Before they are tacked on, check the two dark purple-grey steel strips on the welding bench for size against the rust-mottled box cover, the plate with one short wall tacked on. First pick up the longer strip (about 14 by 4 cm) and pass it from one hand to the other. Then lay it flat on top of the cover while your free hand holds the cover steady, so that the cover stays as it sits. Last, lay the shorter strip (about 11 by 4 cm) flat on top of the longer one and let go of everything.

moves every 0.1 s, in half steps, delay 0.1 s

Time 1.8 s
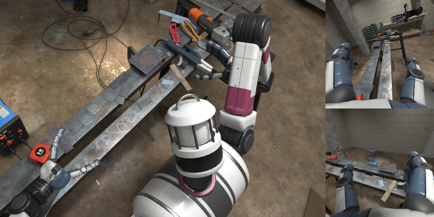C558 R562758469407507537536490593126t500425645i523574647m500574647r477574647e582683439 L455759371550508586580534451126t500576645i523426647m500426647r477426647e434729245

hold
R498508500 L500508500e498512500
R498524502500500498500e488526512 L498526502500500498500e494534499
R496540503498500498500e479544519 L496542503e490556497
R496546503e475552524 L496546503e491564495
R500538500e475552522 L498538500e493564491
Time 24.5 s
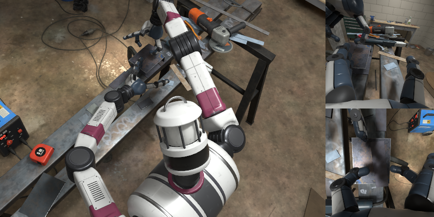C558 R505801515474592472417493555044t500469629i523602629m500530631r477602630e539726456 L515799483564510576577495436126t500576645i523426647m500426646r477426646e456776364

L498506500496500503500
L498506498
L500504500496500501500
L500504500498500500500
hold
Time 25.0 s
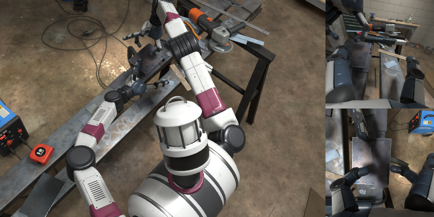C558 R505801515474592472416493554044t500469629i523602629m500530631r477602630e539727457 L515801483564513576577494436126t500576645i523426647m500426646r477426646e457775364

hold
R498510500
R498518500 L500502500498500500500
R496522501500498500500
R498520502
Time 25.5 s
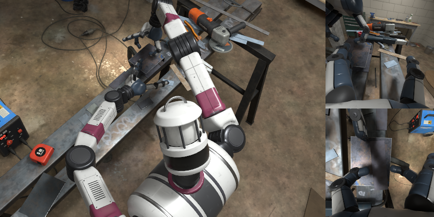C558 R505804515474592472416493554044t500469629i523602629m500530631r477602630e538728457 L515801483564514576577495436126t500576645i523426647m500426646r477426646e456774364

R498516502
R498512502
R500510500
R500508500
R500504500
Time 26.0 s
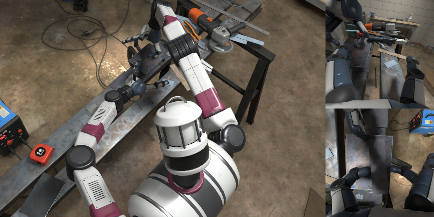C558 R504807515474592472416493554044t500469629i523602629m500530631r477602630e538731458 L515801483564514576577495436126t500576645i523426647m500426646r477426646e456774364

Lr500499501
hold
hold
R500502500498500498500t500507500m500495500
Lr500500499
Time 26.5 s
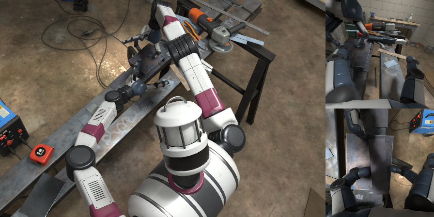C558 R504808515475592471416494554043t500469629i523602629m500530631r477602630e538731458 L515801482564514576577495436126t500576645i523426647m500426646r477426647e456774364

R500502502498498498500m500495500
Rt500501500m500495500
R500500502500500500500t500497500m500495500
Rm500495500
Rt500500499m500497499
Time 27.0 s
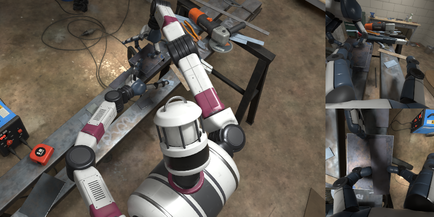C558 R504808515476592470415495553032t500473629i523602629m500523631r477602630e538733458 L515801483564514576577495436126t500576645i523426647m500426646r477426647e456774364

Rt500504499i500497503m500494497r500498502
Ri500494505r500494505
Rt500507499i500494505m500492497r500492507
Ri500494505r500492506
Ri500494505r500493505
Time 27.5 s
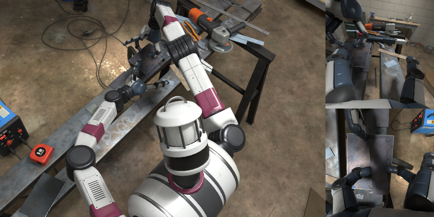C558 R505808515476592470415495553031t500473629i523597634m500522631r477596635e538733458 L515801483564514576577495436126t500576645i523426647m500426646r477426647e456774364

Rt500506498i500494505m500491496r500495503
Ri500494504r500499501
Rm500490495
hold
Rr500502499
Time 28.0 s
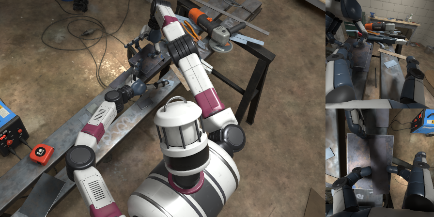C558 R505808515476592470415495553031t500474629i523586642m500522631r477588641e538733458 L515801483564514576577495436126t500576645i523426647m500426646r477426647e456774364

R500500500i500503498
R500496500
R498490500
R498486500
R500482498
R502480498
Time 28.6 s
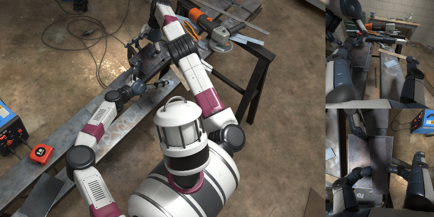C558 R504806515476592470415495553031t500473629i523585642m500522631r477589640e538732458 L515801483564514576577495436126t500576645i523426647m500426646r477426647e456774364

R501478496500504500500t500507497m500489495
R501478494500508500500t500508496m500487494
R499478490500512500500t500509496m500486493
R500484488500516500500t500511495m500484492
R501490490500514500500t500512495m500482491e505470489
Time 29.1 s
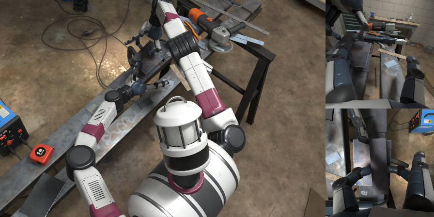C558 R505800514474592472418495558031t500473629i523585642m500522631r477589640e537726455 L515801483564514576577495436126t500576645i523426647m500426646r477426647e456774364

R501494494500510500500t500512494
R502496498
R500498498
hold
hold
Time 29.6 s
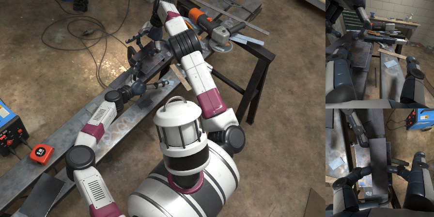C558 R505799512472592474423495564031t500474630i523586642m500522631r477589640e538721453 L515801483564514576577495436126t500576645i523426647m500426646r477426647e456774364

R500510502498500500500
R498522502496500499500
R498528502
R498528502498498498500
R500524500
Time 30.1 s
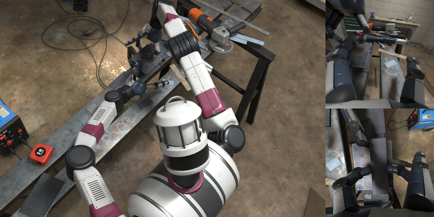C558 R504803512473592472423497564031t500474630i523586642m500522631r477589640e538724455 L515801483564514576577495436126t500576645i523426647m500426646r477426647e456774364

R500520502
R500514502
R500508502
R500506500
R500506500
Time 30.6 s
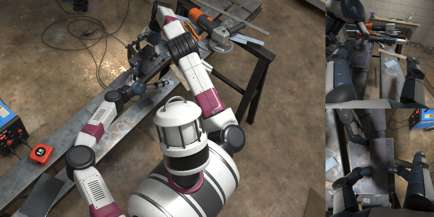C558 R504807512473592471423497563031t500474630i523586642m500522631r477589640e537728456 L515801483564514576577495436126t500576645i523426647m500426646r477426647e456774364

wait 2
Rt500506497i500501499m500490496
R500502500t500500501i500501500m500499500
Rt500498500m500501500
Rt500497500m500503500
Rt500495500m500505500
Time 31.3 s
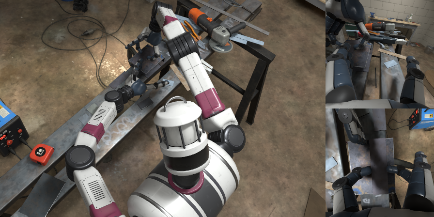C558 R504808512473592471423497563031t500473629i523585642m500522631r477589640e537728456 L515801483564514576577495436126t500576645i523426647m500426646r477426647e456774364

Rt500493501i500505497m500508500r500504497
Rt500493501i500510493m500508500r500507495
Ri500512491m500507500r500507495
Rt500496500i500509493m500505500r500508494
Rt500498501i500509492m500499500r500508493
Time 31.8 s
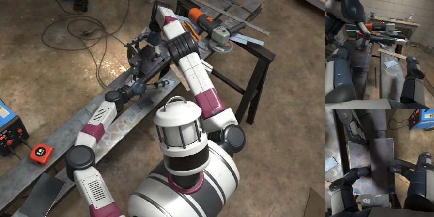C558 R504808512473592471423497563046t500467629i523594636m500531630r477595636e537728456 L515801483564514576577495436126t500576645i523426647m500426646r477426647e456774364

Rt500504500i500506495m500491498r500505496
Rt500509499i500500499m500484495r500499500
Rt500511497i500496503m500482493r500495504
Rt500500499i500504496m500506502r500504497
Ri500509493
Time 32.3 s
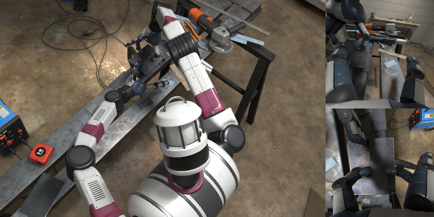C558 R505808512473592471423497563025t500473628i523594636m500516625r477597634e537728456 L515801483564514576577495436126t500576645i523426647m500426646r477426647e456774364

Rt500494501
Rt500497501i500506495m500509503
Rm500503501
Rt500499501
hold
Rt500501500m500501501
Rt500501500
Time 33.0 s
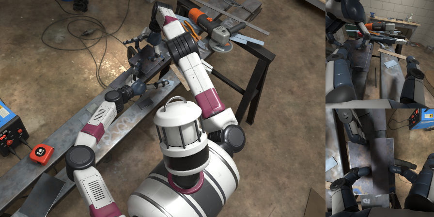C558 R505808512473592471423497563043t500469629i523603629m500529630r477602629e537728456 L515801483564514576577495436126t500576645i523426647m500426646r477426647e456774364

Rm500502501
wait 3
R500498500
R500490500
R500478500m500501500
R500464498m500499500
R500460498
R500462498
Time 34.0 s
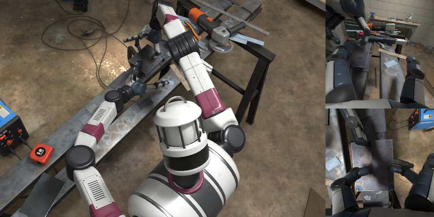C558 R505803512473592471423497563044t500469629i523603629m500531631r477602629e537725455 L515801483564514576577495436126t500576645i523426647m500426646r477426647e456774364

R500472498
hold
hold
hold
hold
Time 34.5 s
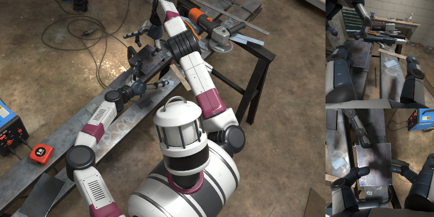C558 R505797512473592471423497563043t500469629i523603629m500530631r477602629e537722454 L515801483564514576577495436126t500576645i523426647m500426646r477426647e456774364

Rm500499500 L495494491
R498498498 L489484479
R491488491497506505500 L478472463
R481480479493512507500 L473464449500502502500
R462484457491512509500e495468480 L462460435501502510500
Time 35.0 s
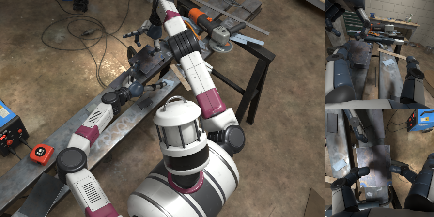C558 R503796511470591471425497565042t500469629i523603629m500529631r477602629e537722453 L511797477563514576577495437126t500576645i523426647m500426646r477426647e450772360

R443494439493508507500e484464470 L454458422503502520500
R434508433496502503500 L449460414504504530500
R438520434500496500500 L449464412503504534500
R450532447502490498500 L447472413503504536500
R460532461503488495500 L445474415503506536500
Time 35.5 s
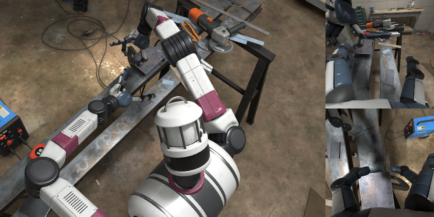C558 R487798494467589468425497567042t500469629i523603629m500529631r477602629e529715443 L497786453559527576575517436126t500576645i523426647m500426646r477426647e430749340

R476526475503490493500 L445476413503506536500
R488516488503492495500 L445476411503504536500
R497510496 L445478411503504536500
L445482413503504536500
R500500500 L445484413503504538500
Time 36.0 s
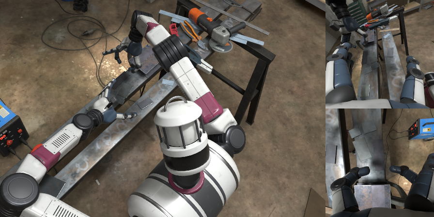C558 R484802490472591468421498562042t500469629i523603629m500529631r477602629e525717441 L483781432551540576565540435126t500576645i523426647m500426646r477426647e425730322

L447486415503504538500
L450486420501506538500
L453488428501506538500
L458490435501504538500
L464490445503502538500
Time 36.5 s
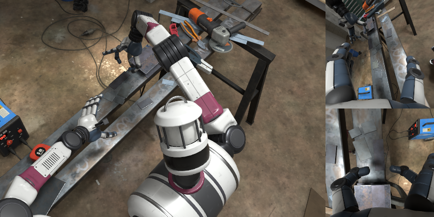C558 R484802490472590468421498562042t500469629i523603629m500529631r477602629e525717441 L470778411538552576545562435126t500576645i523426647m500426646r477426647e428712300

L474492457503502534500
L482494470502502526500
L488496484501502518500
L493498491500502512500
hold
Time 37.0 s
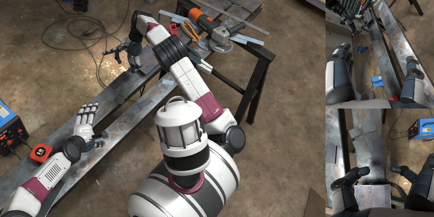C558 R484802490472590468422498562042t500469629i523603629m500529631r477602629e525717441 L464776402526557578528572437126t500576645i523426647m500426646r477426647e436702290

hold
L498500500
L498500500500500502500
hold
hold
